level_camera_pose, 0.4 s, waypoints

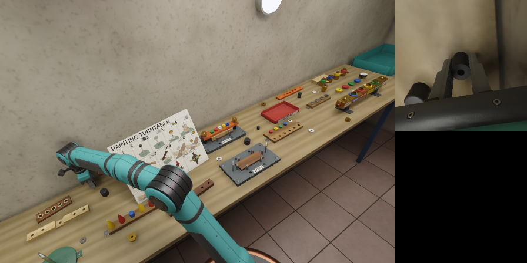R -629 819 638, 0 100 0, -51 0 86, 23. Base. Camera 840, -7 64 77, 99 11 0
R343705409500600500449500586023 B500500500

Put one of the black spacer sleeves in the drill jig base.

R343701409500600500449500586000
